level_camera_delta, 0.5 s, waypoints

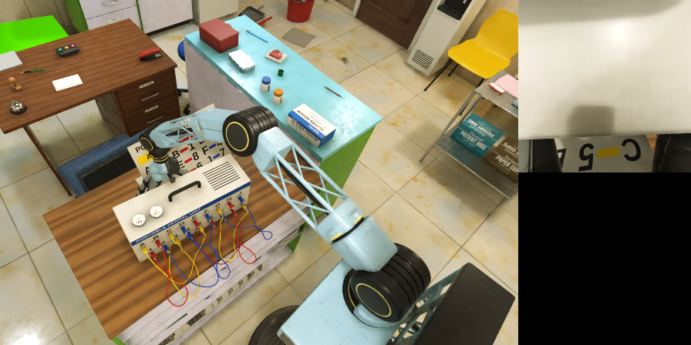R -252 1195 761, 12 98 -16, -88 3 -48, 98, tips 0 -61 176, 30 129 152, 0 60 178, -30 125 157. Base. Camera 1303, 8 80 59, 100 -9 0

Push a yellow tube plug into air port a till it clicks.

R525505474498494501505t500495500i500489510m500500500r500500500 B500500500
